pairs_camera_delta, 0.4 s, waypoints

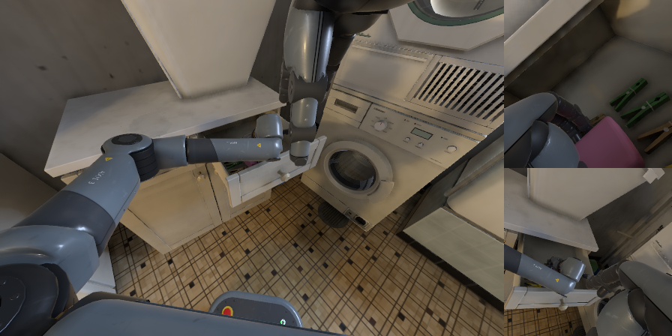R 50 -59 190, 0 68 73, 12 -73 67, 96, tips 17 -13 122, 29 106 123, 6 107 125, -18 107 121. L 13 -57 707, 0 69 73, 50 63 -59, 50, tips 17 -10 124, 26 -77 125, 6 -75 125, -15 -71 122. Camera 519, 0 -68 -74

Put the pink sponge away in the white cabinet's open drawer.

R: position x=+0 y=+0 z=+0 thumb thumb_x=+0 thumb_y=+0 thumb_z=+0 index index_x=+0 index_y=+0 index_z=+0 middle middle_x=+0 middle_y=+0 middle_z=+0 ring ring_x=+0 ring_y=+0 ring_z=+0 | L: position x=+2 y=+1 z=-2 grip=+32 thumb thumb_x=+0 thumb_y=+12 thumb_z=-1 index index_x=+1 index_y=-19 index_z=-1 middle middle_x=+0 middle_y=-22 middle_z=-1 ring ring_x=-2 ring_y=-25 ring_z=-1
